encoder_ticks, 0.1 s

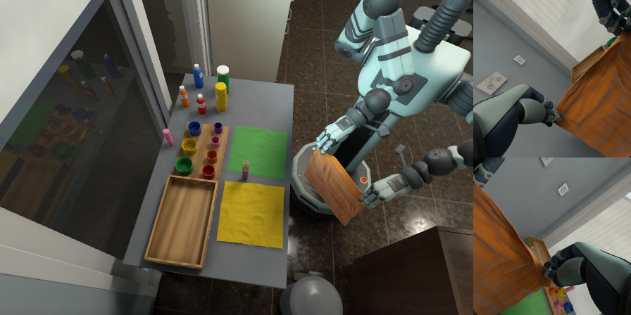R joints 150 -8 53 117 69 3 43, 494 -56 266, 32 -12 -94, 88 -33 35, 0, tips 13 37 103, 17 50 106, 3 46 104, -11 42 102. L joints 100 49 100 112 56 21 -58, 564 116 263, 30 -16 -94, -84 41 -34, 0, tips 12 -34 106, 16 -44 106, 2 -43 108, -10 -38 103. Torso joints 726. Base. Camera 1013 2 971, -39 -31 -87, -64 77 1
3753,1961,2655,3380,2835,2087,2538,0,13,37,103,17,50,106,3,46,104,-11,42,102,3185,2606,3181,3321,2689,2286,1387,0,12,-34,106,16,-44,106,2,-43,108,-10,-38,103,726,0,0,2048

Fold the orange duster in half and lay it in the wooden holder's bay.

3755,1963,2656,3385,2836,2088,2540,0,15,52,97,17,36,101,3,43,102,-11,43,102,3186,2605,3181,3324,2691,2287,1391,1,15,-61,96,16,-28,100,4,-32,102,-10,-38,103,726,49,21,2010
